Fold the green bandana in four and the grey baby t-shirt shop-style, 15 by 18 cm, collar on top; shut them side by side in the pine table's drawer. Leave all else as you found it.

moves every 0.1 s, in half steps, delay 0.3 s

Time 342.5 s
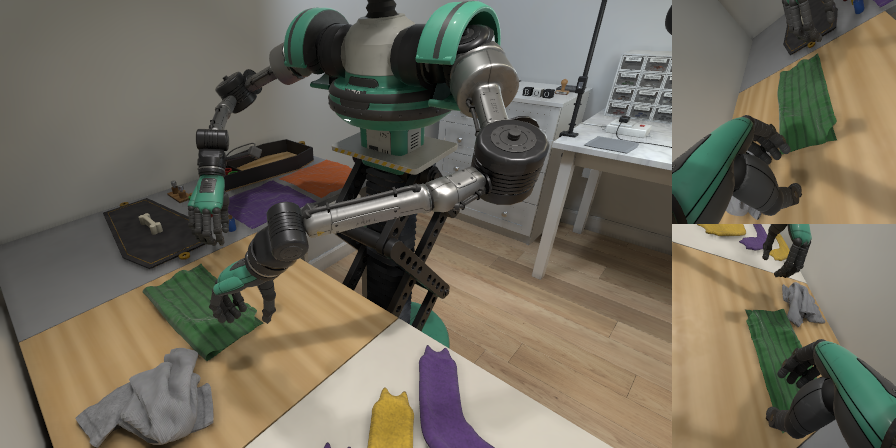C530 R427618441500600501498501400039t515520624i521574625m504574625r487575622l472576610e421558549 L457618374500600500590500457040t515481624i521426625m504426625r487425622l472423609e558555379

R504502490497504500500t500501500i500498500m500498500r500498500l501498500
R508502477497508500500t500505500m500499500e498510482
R515504462497516500500t500501500m500498500l500499500e500522466
R520506452499522501500
R527510442499526501500
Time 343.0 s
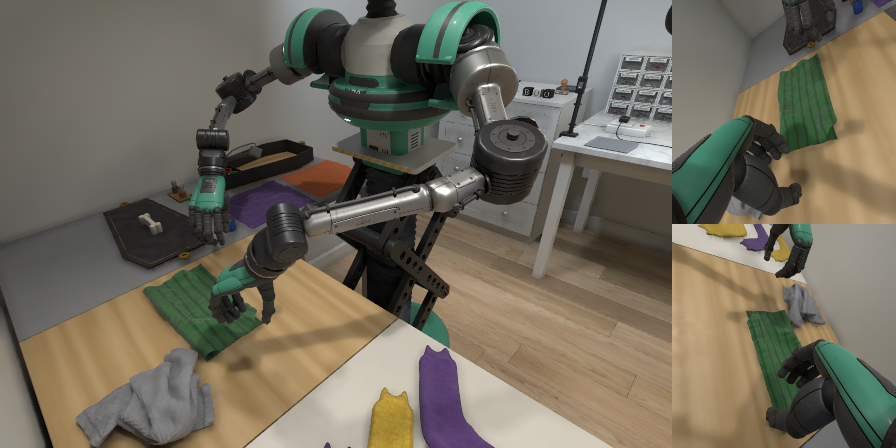C530 R428618441500600500497500400039t515520624i521574625m504574625r487574622l472576610e421559549 L457617374500600500590500456040t515481624i521426625m504426625r487425622l472423609e558555379

R528512438496528501500
R525516438496530501500
R524518442496532501500
R522518446497532503500
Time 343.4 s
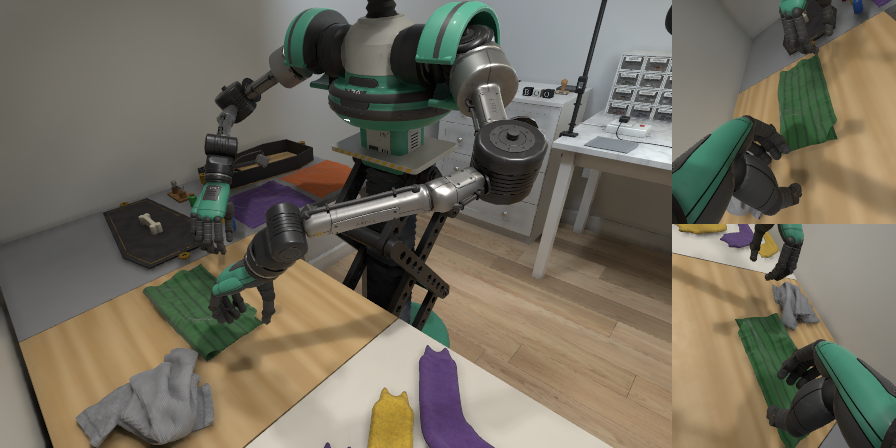C530 R431619432500600499484499401036t515521624i521572625m504572625r487573622l472575610e421565540 L457618374500600500590500456040t515481624i521426625m504426625r487425622l472423609e558555379

R522520452497530503500
R521522456496530501500
R520522460496530501500
R518522465494528503500
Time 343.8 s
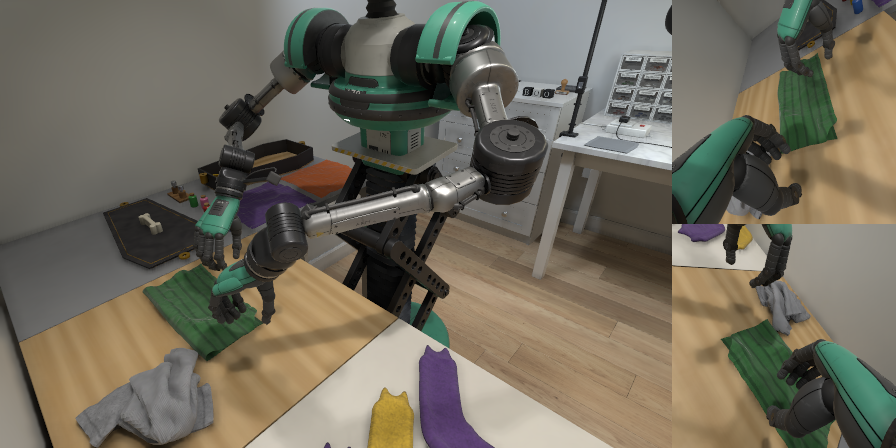C530 R436622419499600497463496407036t515521624i521572625m504572625r487573622l472575610e426575528 L457618374500600500590500456040t515481624i521426625m504426625r487425622l472423609e558555379

R518524470496526504500
R515530473497524503500
R514534474497520503500e530514464
R513536479497518503500e527512470
